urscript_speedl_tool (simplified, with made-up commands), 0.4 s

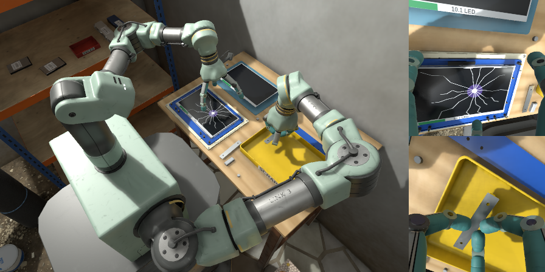R 187 783 539, -3 100 4, 62 5 -79, 11, tips 0 -17 131, 10 7 131, -9 8 131. L 0 754 715, 18 97 -16, 94 -22 -27, 142, tips 0 82 146, 73 -43 146, -71 -41 146. Base. Camera 1644, -6 82 58, 100 8 0

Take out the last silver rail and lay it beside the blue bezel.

right: speedl(in_tool([0.138, 0.221, -0.009, 0.00, 0.00, 0.00]), a=5)
right: rq_move(240)
right: set_thumb([0.000, 0.000, 0.000])
right: set_index([0.000, 0.000, 0.000])
right: set_middle([0.000, 0.000, 0.000])
left: speedl(in_tool([0.126, 0.098, 0.012, -0.11, -0.06, 0.45]), a=5)
left: rq_move(0)
left: set_thumb([0.000, 0.000, 0.000])
left: set_index([0.000, 0.000, 0.000])
left: set_middle([0.005, 0.001, 0.000])
set_base([0.000, 0.000, 0.000])
